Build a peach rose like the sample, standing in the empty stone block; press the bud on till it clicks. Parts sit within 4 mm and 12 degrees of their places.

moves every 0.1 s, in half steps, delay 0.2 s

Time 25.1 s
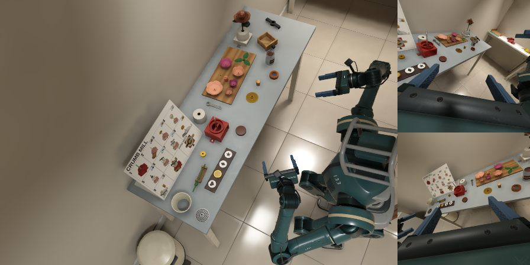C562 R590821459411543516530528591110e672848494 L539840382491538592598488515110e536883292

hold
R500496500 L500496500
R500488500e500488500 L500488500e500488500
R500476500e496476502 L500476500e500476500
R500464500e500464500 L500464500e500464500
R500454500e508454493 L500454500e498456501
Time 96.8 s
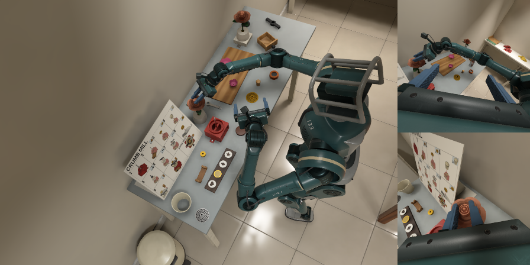C562 R445857474430562464454500589024e554837517 L513797431496538593599488509110e505840341

R500516500
hold
hold
hold
R498510501
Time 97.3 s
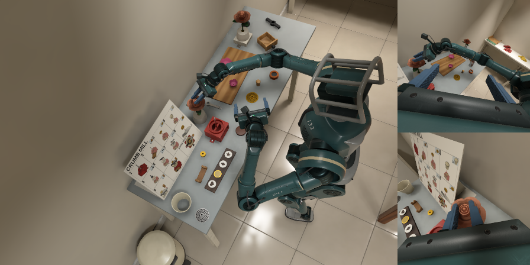C562 R445857474429561464454499589024e554838517 L513797431496538593599488509110e505840341

R497504499501500497507
R499502498
R500498500
R500496500
R498494501
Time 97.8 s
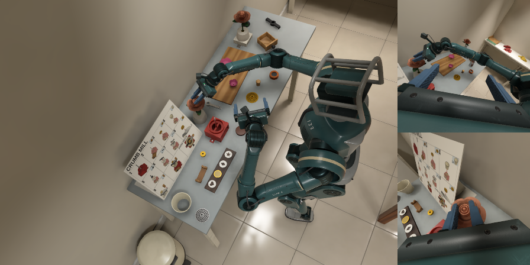C562 R445857474430562464454499589025e553837517 L513797431496538593599488510110e505840341

R498494501503500501500
hold
R500498500
hold
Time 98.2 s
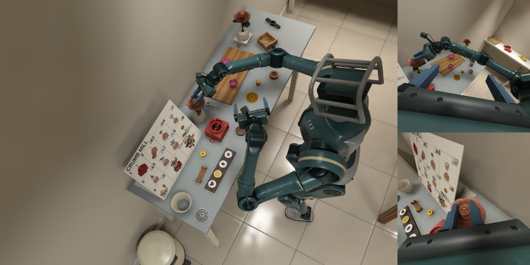C562 R444856474430562465454499589025e553837516 L513797431496538593599488509110e505840341

R501498502501500502500
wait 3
R498504501
R498508501
hold
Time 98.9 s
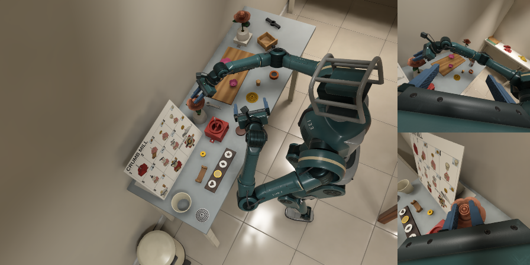C562 R445856475430562465454498589025e553837517 L513797431496538593599488509110e505840341

R500502500500500500510
R500500500500500500503
hold
hold
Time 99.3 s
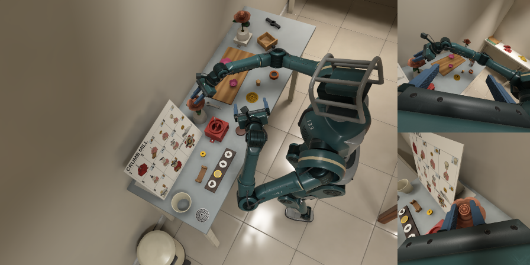C562 R444857475430562465454499589032e553837517 L513797431496538593599488509110e505840341

R500500500500500500514
hold
hold
hold
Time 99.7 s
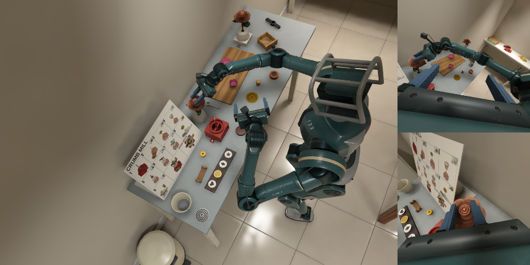C562 R444857475430562465454499589041e553837517 L513797431496538593599488509110e505840341

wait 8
R503484501
R510466505500500500528
R535458518
R560464531501500497500
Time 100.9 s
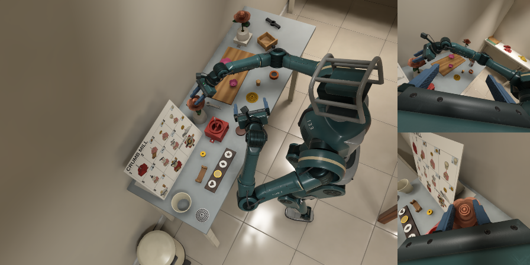C562 R445855475430562465454499589042e554836518 L513797431496538593599488509110e505840341

R575478541500498496500
R580494542500498496500e565494559
R565504533
R542504521499500498500
